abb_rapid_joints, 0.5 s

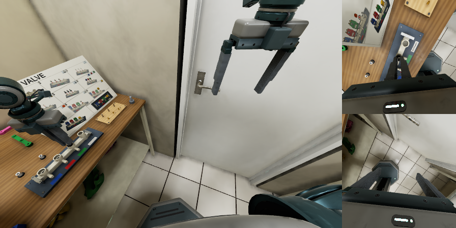R joints -12 137 40 125 -42 79 -121, 391 -267 315, 0 0 -100, -12 -99 0, 128. L joints 109 71 -107 124 -85 87 -128, 468 389 72, 0 0 -100, 0 -100 0, 11. Torso joints 637. Base. Camera 133 -14 514, 69 -12 -72, -18 -98 0
T_ROB_R: MoveAbsJ [-12.5,136.5,40.0,125.0,-42.0,79.1,-120.7], vmax, fine, tool0;
T_ROB_R: g_MoveTo 128.0;
T_ROB_L: MoveAbsJ [108.8,71.1,-107.4,124.4,-85.0,86.8,-127.7], vmax, fine, tool0;
T_ROB_L: g_MoveTo 11.2;
Set_torso [637.0];
Set_base [0.0,0.0,0.0];

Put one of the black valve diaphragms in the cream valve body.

T_ROB_L: MoveAbsJ [107.4,71.2,-107.8,124.5,-86.4,85.6,-127.6], vmax, fine, tool0;
T_ROB_L: g_MoveTo 8.4;
